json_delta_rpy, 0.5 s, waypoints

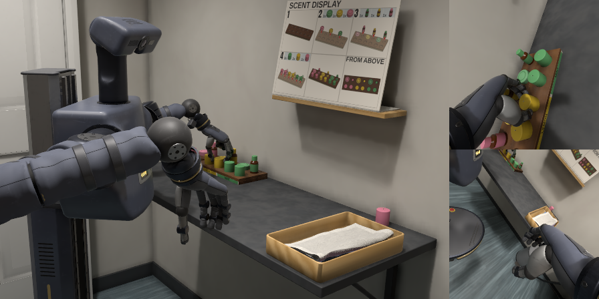R 304 -324 973, 0 0 -100, 39 92 0, 62, tips 15 9 125, 21 85 125, 4 85 126, -13 86 122, -27 88 109. L 245 644 854, 1 15 -99, -100 0 -1, 31, tips 15 -26 124, 24 -72 125, 6 -71 125, -10 -43 56, -22 -42 51. Base. Camera 436 -1190 1342, -9 97 -24, 100 10 1

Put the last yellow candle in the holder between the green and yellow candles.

{"right": {"position": {"x": 0.1, "y": 0.5, "z": 0.0}, "rotation": {"roll": 0.1, "pitch": 0.0, "yaw": 0.1}, "grip": 0.65, "thumb": {"thumb_x": 0.0, "thumb_y": 0.2, "thumb_z": 0.0}, "index": {"index_x": 0.0, "index_y": 0.2, "index_z": 0.0}, "middle": {"middle_x": 0.0, "middle_y": 0.2, "middle_z": 0.0}, "ring": {"ring_x": 0.0, "ring_y": 0.2, "ring_z": 0.0}, "little": {"little_x": 0.1, "little_y": 0.0, "little_z": 0.0}}, "left": {"position": {"x": 0.0, "y": 0.3, "z": -0.9}, "grip": 0.38, "thumb": {"thumb_x": -0.3, "thumb_y": 3.2, "thumb_z": 0.4}, "index": {"index_x": 0.1, "index_y": -1.8, "index_z": 0.3}, "middle": {"middle_x": -0.1, "middle_y": -2.7, "middle_z": 0.4}, "ring": {"ring_x": -0.1, "ring_y": -0.2, "ring_z": 0.0}, "little": {"little_x": 0.4, "little_y": 0.0, "little_z": -0.1}}}
